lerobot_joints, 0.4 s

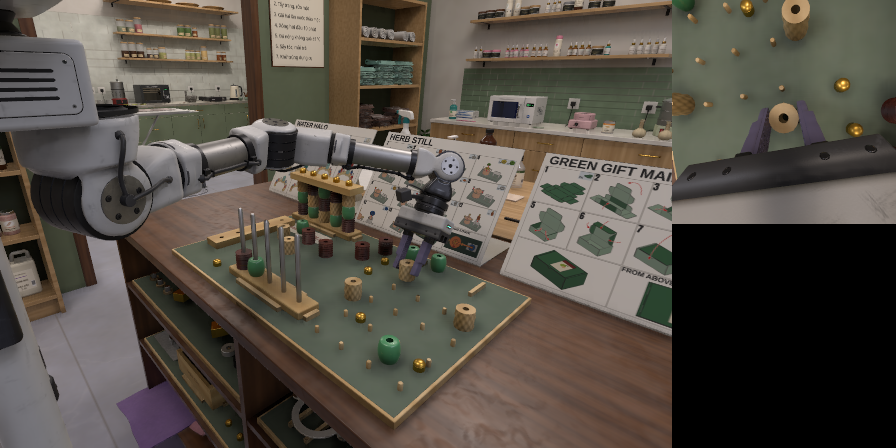R joints -22 93 101 69 61 102 133, 748 -132 54, -50 0 -87, -1 100 0, 34. Torso joints 605. Base. Camera 137 -560 431, 64 68 -36, 73 -69 1
{"j1.pos": -21.9, "j2.pos": 93.3, "j3.pos": 100.9, "j4.pos": 68.9, "j5.pos": 61.2, "j6.pos": 101.7, "j7.pos": 132.6, "grip.pos": 31, "t1.pos": 605.5, "forward.pos": 0.0, "left.pos": 0.0, "turn_left.pos": 0.0}

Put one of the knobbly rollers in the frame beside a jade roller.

{"j1.pos": -32.2, "j2.pos": 98.5, "j3.pos": 96.6, "j4.pos": 84.4, "j5.pos": 57.2, "j6.pos": 102.9, "j7.pos": 126.6, "grip.pos": 20, "t1.pos": 605.5, "forward.pos": 0.0, "left.pos": 0.0, "turn_left.pos": 0.0}
